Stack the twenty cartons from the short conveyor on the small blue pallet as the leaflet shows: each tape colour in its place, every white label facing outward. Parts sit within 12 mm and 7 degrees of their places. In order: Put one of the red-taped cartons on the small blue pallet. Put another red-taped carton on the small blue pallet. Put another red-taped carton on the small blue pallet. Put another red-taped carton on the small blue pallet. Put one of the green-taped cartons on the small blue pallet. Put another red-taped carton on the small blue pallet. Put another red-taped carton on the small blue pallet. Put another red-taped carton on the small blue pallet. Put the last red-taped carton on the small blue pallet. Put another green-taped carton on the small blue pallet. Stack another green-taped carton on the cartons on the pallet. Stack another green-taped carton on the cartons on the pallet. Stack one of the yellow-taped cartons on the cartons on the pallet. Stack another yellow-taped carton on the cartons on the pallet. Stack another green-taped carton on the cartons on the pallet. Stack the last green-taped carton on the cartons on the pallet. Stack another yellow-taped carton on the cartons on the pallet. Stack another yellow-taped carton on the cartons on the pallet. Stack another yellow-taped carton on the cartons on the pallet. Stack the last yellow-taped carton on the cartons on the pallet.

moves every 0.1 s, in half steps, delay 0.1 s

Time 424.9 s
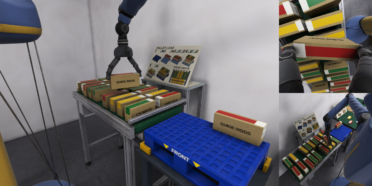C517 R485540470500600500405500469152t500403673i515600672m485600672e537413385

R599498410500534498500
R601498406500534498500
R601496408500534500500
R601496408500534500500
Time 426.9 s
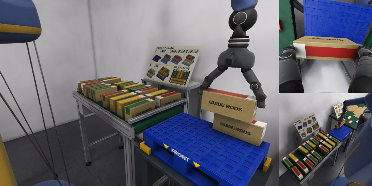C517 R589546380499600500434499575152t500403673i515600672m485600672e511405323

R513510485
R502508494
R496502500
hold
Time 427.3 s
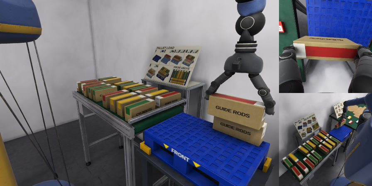C517 R591549378500600500436500577152t500403673i515600672m485600672e512405325

hold
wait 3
R496492502
hold
hold
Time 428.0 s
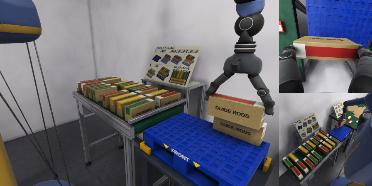C517 R591549378501600500436501577152t500403673i515600672m485600672e513405325

R498492500500500502500t500531510m500472510
hold
R498496500
R496506498
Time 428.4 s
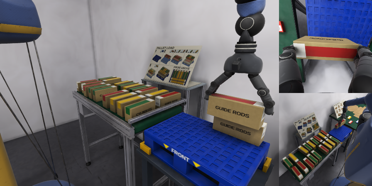C517 R591550378500600500436500577152t500403673i515600672m485600672e513405326

R496520498
R498540500
R500556500e527516542
R500564500500502498500
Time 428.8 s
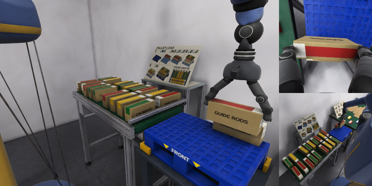C517 R591559378499600500436500576152t500403673i515600672m485600672e516407331

R502560502
R504548502
R502534502e531502552
R500520502e525498545
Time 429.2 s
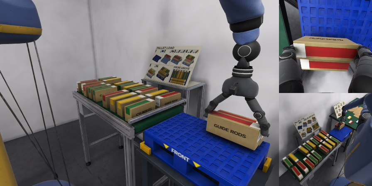C517 R593571379500600500436500577152t500403673i515600672m485600672e522408340

R498510500
R498502500
R498498500502500500500
hold
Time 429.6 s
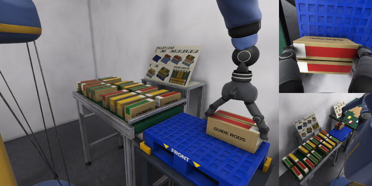C517 R593573379500600500436500577152t500403673i515600672m485600672e523408342

hold
R498496500t500527509i500480508m500476509
R496498500t500511505i500492504m500490505
Rt500499500i500501500m500501500
R494496502t500498499i500502499m500502499
Rt500498499i500503498m500503498
R496492500t500498498i500503497m500503497
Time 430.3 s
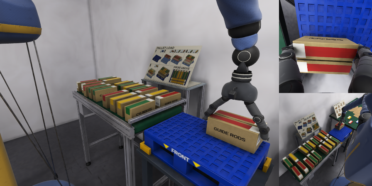C517 R592574380500600500436499577152t500399671i515602671m485602671e523408342

R496486498m500503497
R496476498t500499498m500501499
R496462500t500497498m500501499
R494448504t500497498i500501500m500501500
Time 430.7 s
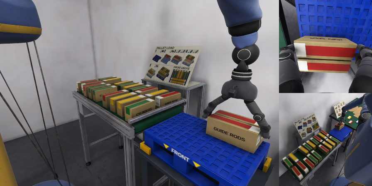C517 R592571379500600500436500577152t500397669i515604669m485604669e521407339

R487440515500494500500t500496498i500501499
R480440527500490500500
R465450552500482500500
R452464573498474502500i500501500m500501500
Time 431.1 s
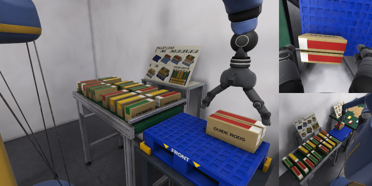C517 R590559384500600501432500574152t500393667i515605668m485605669e518404333

R440478596498464502500
R432490608500460500500
R427496615500458500500
R425496617500458502500
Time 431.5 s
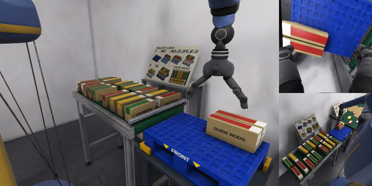C517 R577555404501600500415500553152t500393667i515606668m485607668e520404337

R425496615500458502500
R425496619502458502500
R425496615500458500500
R425496615500458500500
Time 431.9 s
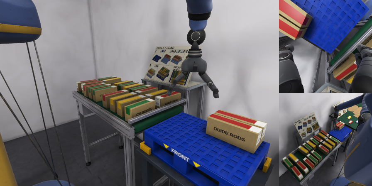C517 R561555429500600500403500525152t500393667i515606668m485607668e526407348

R427496615500458500500
R427496617500458502500
R425496615500458502500e531522588
R425496619502458500500e530516596
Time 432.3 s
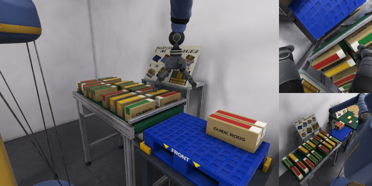C517 R546555453500600500400500494152t500393667i515606668m485607668e532411365

R427494617502458500500
R427494615500458500500
R425496613500458500500
R425496615500458500500
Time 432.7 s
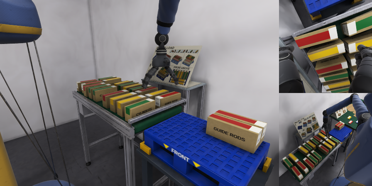C517 R531555478500600500407500463152t500393667i515606668m485607668e537415387

R432500604500462500500
R441504592500466500500
R456506567500474500500e501512578
R467506546500482500500e499508556
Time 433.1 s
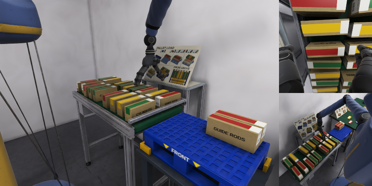C517 R517556499500600500420500440152t500393667i515606668m485607668e538418408

R479508525e500504530
R490508509502498500500
hold
R498498500
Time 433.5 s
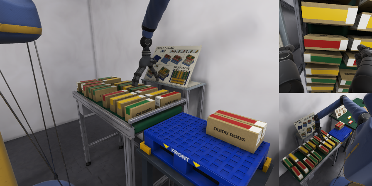C517 R514558504500600500424500435152t500393667i515606668m485607668e538419412

hold
hold
hold
R498500500504500496500
R502504500508500492500
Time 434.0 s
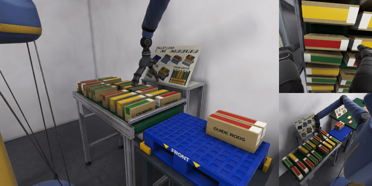C517 R514558504500600501424501435152t500393667i515606668m485607668e538419412

R504510498513500485500
R504514500515500481500
R502522500513500485500
R500528500508500492500
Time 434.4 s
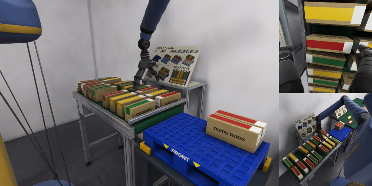C517 R516561505511599509425514436152t500393667i515606668m485606669e538421408

R500528500
R500522502502500498500
R504514504
R508506508i500496502m500496501
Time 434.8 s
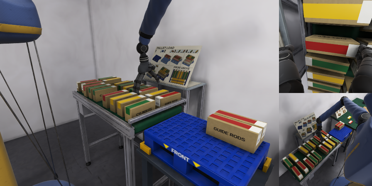C517 R516567505512599511425516436152t500393667i515609666m485609667e537423410

R511496509i500495503m500494502
R508490508i500493504
R504480504i500493504m500494503
R498468500500500500500m500495503
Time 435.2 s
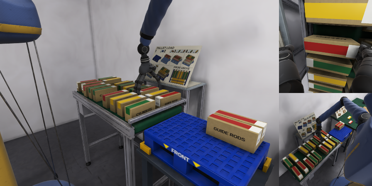C517 R518567506513599511425517436152t500393667i515607667m485607667e537423410

R494466496496500504500
R492472494491500511500i500498501m500499501
R492484492487500515500i500502499m500502499
R490492495485500517500m500503499e500494530
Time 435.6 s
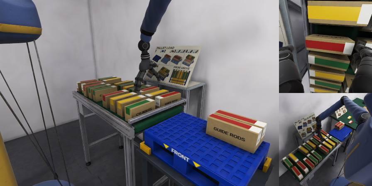C517 R517561506508599507424511436152t500393667i515603670m485603669e538421410

R492498494489500513500
R494498496492500508500i500502499
hold
hold
